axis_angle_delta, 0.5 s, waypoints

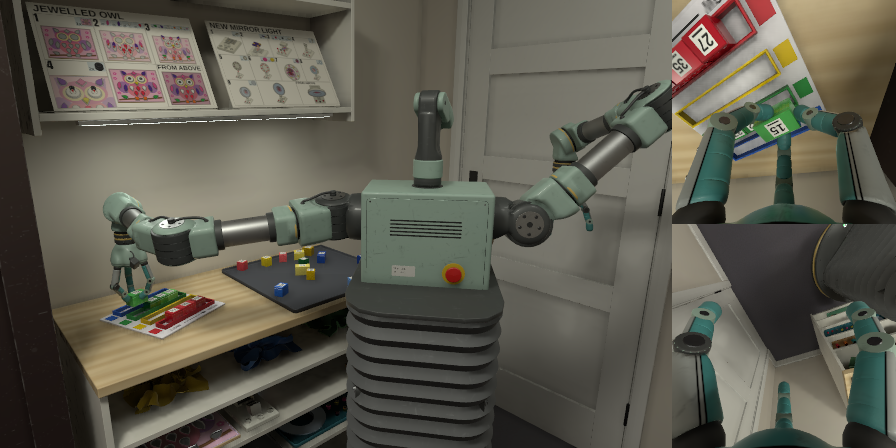R 347 -362 238, 0 0 -100, 0 100 0, 142, tips 0 -82 147, 71 41 147, -71 41 147. L 31 776 77, 0 0 -100, -96 29 0, 28, tips 0 21 146, 19 -11 146, -20 -11 146. Base. Camera -1050 -6 584, 95 19 -25, 20 -98 -1

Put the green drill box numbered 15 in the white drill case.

right position: 0.0 0.0 0.0; rotation: 0.47 -0.88 0.07 0.1
left position: 0.3 0.0 -2.4; rotation: -0.01 -1.00 -0.04 0.6; gripper: 1.3; thumb: 0.0 -0.6 -0.3; index: -1.2 0.5 -0.5; middle: 1.1 0.4 -0.5
base: 0.0 0.0 0.0
